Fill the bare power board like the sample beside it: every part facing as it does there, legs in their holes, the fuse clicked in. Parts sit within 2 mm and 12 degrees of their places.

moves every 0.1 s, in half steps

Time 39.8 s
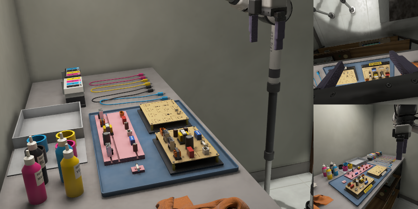C521 R571556498500600500530500404110e525509575

hold
B501502500
B503508500
B505516500
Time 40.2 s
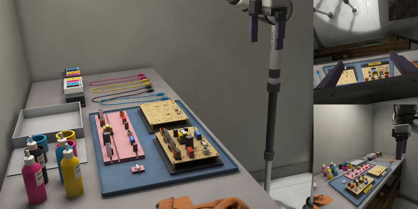C521 R571556496500600499530499404110e525509574

B508524500
B511531500
B513536500
B514539500
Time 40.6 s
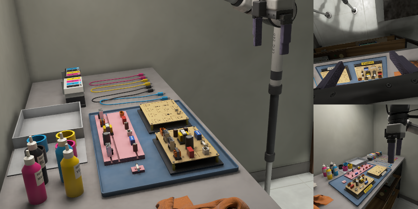C521 R571556482500600500530500404110e525509561

B514541500
B515541500
B514539500
B513535500
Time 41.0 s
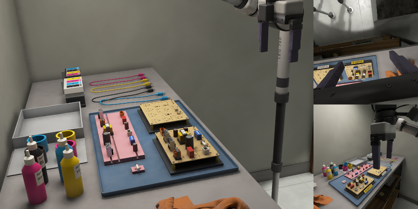C521 R570556465500600500530500404110e524509544

B510530500
B508524500
B506516500
B503508500
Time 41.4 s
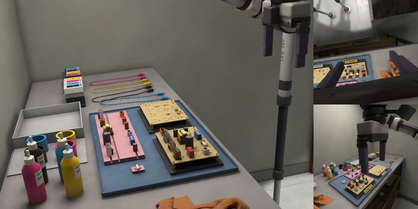C521 R570556455500600500530500404110e523509533

hold
hold
hold
hold
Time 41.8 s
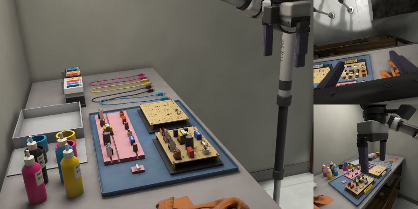C521 R570556455500600500530500404110e523509532

R487502499
R471504499500498500500
R443514498500488500500
R418524496500472500460
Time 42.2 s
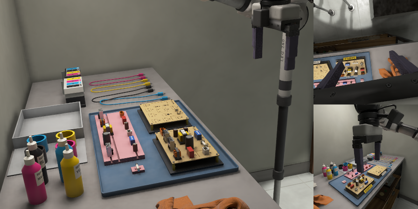C521 R562558455500600500535500406110e522512534

R394536495500452500460e477548527
R380544495500436500460e477556527
R374552495500428500500e478560525
R373556493500426500500e482558519
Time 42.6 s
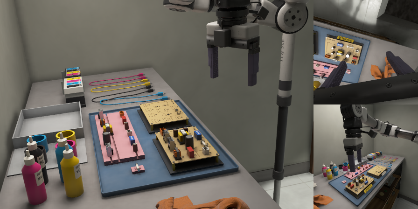C521 R538567453501600500572499430089e517523539

R373560493501426502460e487552510
R374560495501428502460e491546508
R374560495499428503460e493544503
R375558492498426501462e495540493
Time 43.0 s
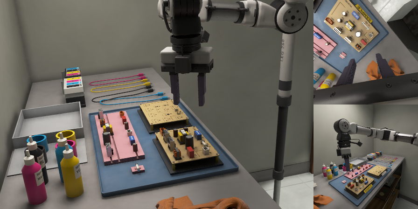C521 R512579452501600500597500474042e515533541

R379556493500426500500e498536486
R388552493501428502500e501528476
R406546494499442503500e501522478
R429538496499458503500
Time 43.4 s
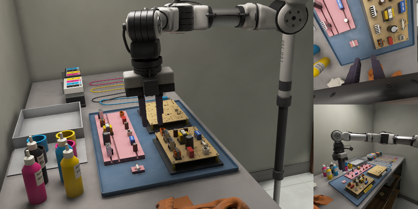C521 R491589451501600501598499519025e515540537

R455530497499478503500
R479524496
R494512496498498501500
hold
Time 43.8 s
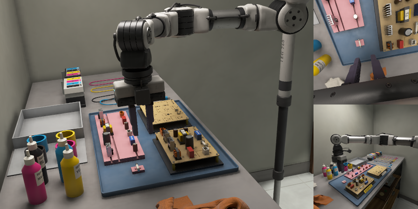C521 R487593450500600500597500525025e515542536

R500498500500500500500
hold
hold
R494512502
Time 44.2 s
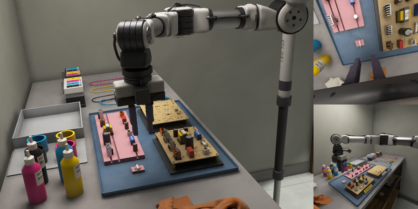C521 R487593450500600500597500525025e515542536

R490528507
R484558509
R481580510500502500500e499534509
R481586512
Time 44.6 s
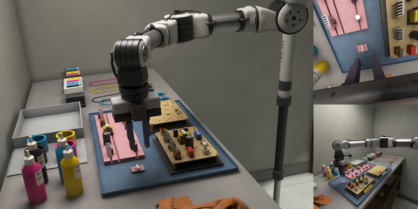C521 R483606452500600500597500524025e515547536

R483574512500502500488
R488552507
R492534506
R496516502
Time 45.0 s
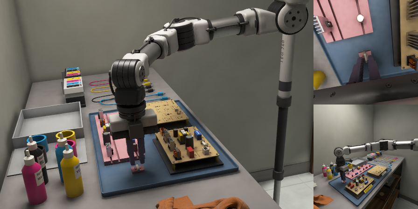C521 R481616453500600501597500524013e515553537

hold
hold
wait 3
R500506500500502500500
R500512500
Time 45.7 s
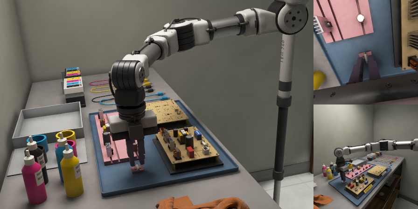C521 R481616453500600500597500524013e515554537

R500514500
R500510500
R501508502
R501506502
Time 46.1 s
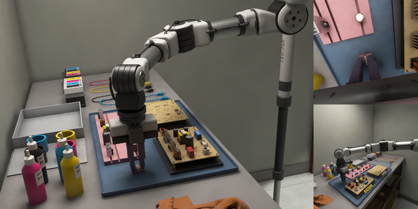C521 R481619454500600500597500523013e515555537

R498504501
hold
R500502500500500500487
hold
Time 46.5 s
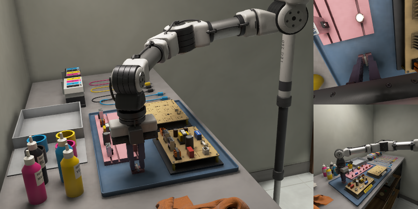C521 R481619454500600500597500523013e515555537

hold
hold
hold
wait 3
R500490500
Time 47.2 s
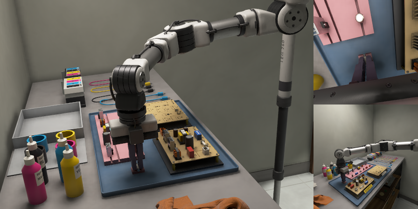C521 R481619454500600500597500523005e515555537

R502476504
R507464521e495476528
R517462545
R529466573
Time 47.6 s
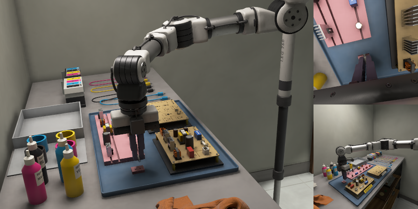C521 R482613458500600500597500523005e514552542

R538474590
R541480600e502492612
R543482601e509488613
R544484603
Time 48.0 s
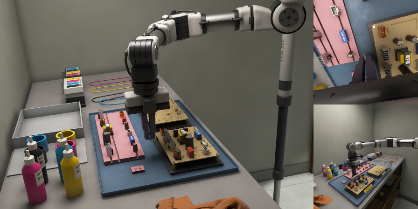C521 R490608477499600500597501523005e514550565

R542486604
R542488604499500498500
R544490603e538496604
R544492603e542494599
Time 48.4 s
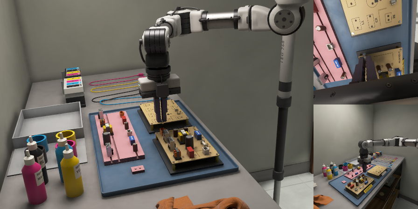C521 R498606498499600500597501523005e519550587

R542494604e549492601
R541502602
R539500596
R533506584
